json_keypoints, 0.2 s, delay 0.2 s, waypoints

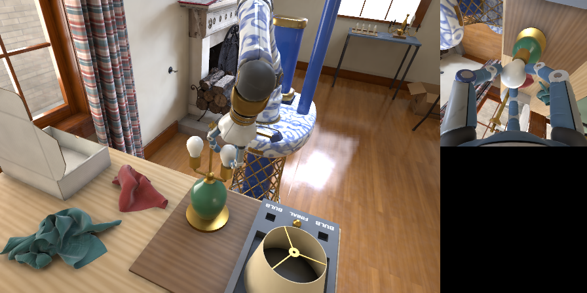R 502 25 289, -29 -24 -93, 92 -35 -19, 44, tips 0 -30 146, 26 15 146, -26 15 146. Base. Camera 1039 202 704, -76 -29 -58, -40 91 7
{"arm": {"points": [536.7, 53.1, 400.8, 472.7, 35.8, 295.7, 531.7, 13.2, 283.2], "thumb": [0.0, -30.4, 146.5], "index": [26.0, 15.3, 146.5], "middle": [-26.1, 15.0, 146.4]}, "base": [0.0, 0.0, 0.000]}

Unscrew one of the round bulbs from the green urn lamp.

{"arm": {"points": [516.1, 65.9, 401.7, 478.8, 20.6, 294.4, 524.1, 28.0, 285.7], "thumb": [0.0, -21.9, 143.5], "index": [15.6, 9.3, 142.6], "middle": [-15.3, 9.0, 142.5]}, "base": [0.8, 0.4, 0.000]}
